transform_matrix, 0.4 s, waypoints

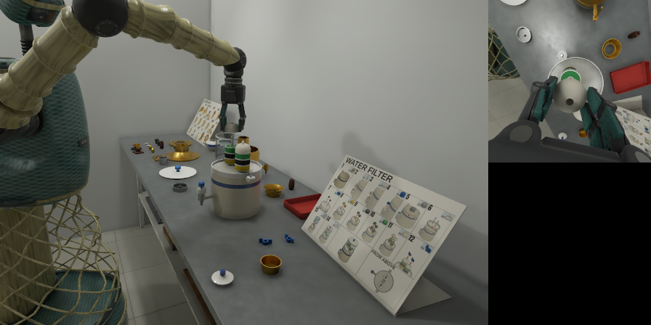R 757 23 326, 0 0 -100, 99 -15 0, 53. Base. Camera 831 -1135 557, -2 95 -31, 100 3 4
matrix: 0.154 0.988 0.000 0.757 0.988 -0.154 0.000 0.023 0.000 0.000 -1.000 0.326; gripper: 0.053
base: 0.000 0.000 0.000

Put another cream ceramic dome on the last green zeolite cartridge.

matrix: 0.154 0.988 0.000 0.758 0.988 -0.154 -0.001 0.031 -0.001 0.000 -1.000 0.307; gripper: 0.043
